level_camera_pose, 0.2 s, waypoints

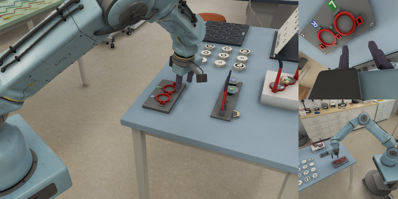R 80 483 751, -9 99 8, 72 1 69, 46. Base. Camera 534, -2 58 81, 100 4 0
R520621438491599508572501569046 B500500500

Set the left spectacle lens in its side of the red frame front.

R533618439496600507594501535046
